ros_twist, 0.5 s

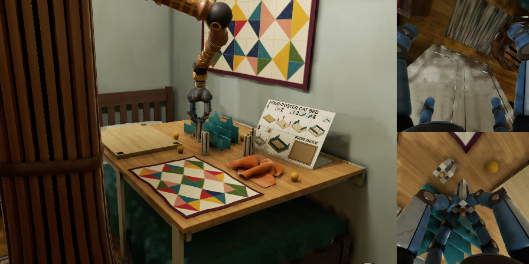R 344 -664 180, 0 0 -100, 92 39 0, 24, tips 0 -21 178, 22 0 178, 0 22 178, -22 0 178. L 664 327 289, 0 0 -100, 0 -100 0, 195, tips 0 110 179, 110 0 179, 0 -110 179, -110 0 179. Base. Camera -1393 -290 645, 94 -20 -29, -20 -98 2

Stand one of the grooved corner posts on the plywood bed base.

right_twist: {linear: {x: -0.013, y: 0.180, z: 0.037}, angular: {x: -0.01, y: 0.00, z: -0.02}}
right_gripper: {position: 0.009}
right_thumb: {thumb_x: 0.000, thumb_y: 0.000, thumb_z: 0.000}
right_index: {index_x: 0.000, index_y: 0.000, index_z: 0.000}
right_middle: {middle_x: 0.000, middle_y: 0.000, middle_z: 0.000}
right_ring: {ring_x: 0.000, ring_y: 0.000, ring_z: 0.000}
left_twist: {linear: {x: 0.000, y: 0.000, z: 0.000}, angular: {x: 0.00, y: 0.00, z: 0.00}}
left_gripper: {position: 0.195}
left_thumb: {thumb_x: 0.000, thumb_y: 0.000, thumb_z: 0.000}
left_index: {index_x: 0.000, index_y: 0.000, index_z: 0.000}
left_middle: {middle_x: 0.000, middle_y: 0.000, middle_z: 0.000}
left_ring: {ring_x: 0.000, ring_y: 0.000, ring_z: 0.000}
cmd_vel: {linear: {x: 0.000, y: 0.000}, angular: {z: 0.000}}
